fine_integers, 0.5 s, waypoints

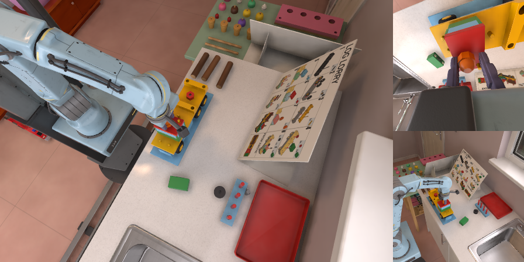R 468 38 159, 0 0 -100, 4 100 0, 35. Base. Camera 709 -151 769, -21 32 -92, 90 42 -6
46845,3778,15852,-614,-31388,-13,3489,0,0,0

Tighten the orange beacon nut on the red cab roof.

47489,3555,15891,5433,-30923,-9,3489,-2,-6,-1
